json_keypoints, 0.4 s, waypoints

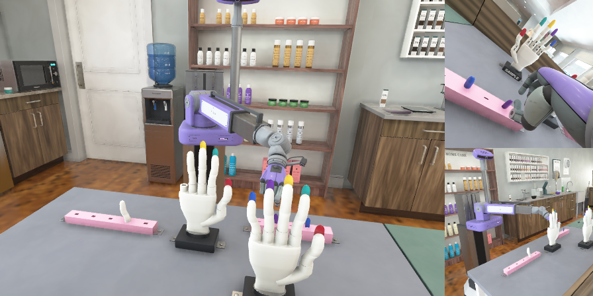R 754 259 886, 31 -10 -94, 90 -28 33, 1, tips 18 33 104, 19 62 105, 6 37 87, -8 32 78, -18 32 71. Base. Camera 1468 64 1317, -95 3 -32, 2 100 3
{"arm": {"points": [716.3, 270.8, 998.8, 744.6, 261.7, 882.1, 763.4, 255.8, 889.0], "thumb": [17.9, 33.4, 104.4], "index": [18.7, 62.1, 104.6], "middle": [5.8, 36.7, 86.7], "ring": [-8.4, 31.7, 78.0], "little": [-18.3, 32.1, 70.5]}, "base": [0.0, 0.0, 0.000]}

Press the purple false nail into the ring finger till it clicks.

{"arm": {"points": [739.2, 263.4, 993.2, 750.6, 259.8, 873.3, 770.7, 253.6, 877.3], "thumb": [17.8, 32.9, 103.9], "index": [18.3, 61.6, 104.0], "middle": [5.7, 36.7, 86.7], "ring": [-8.4, 31.6, 77.7], "little": [-17.9, 32.3, 71.3]}}
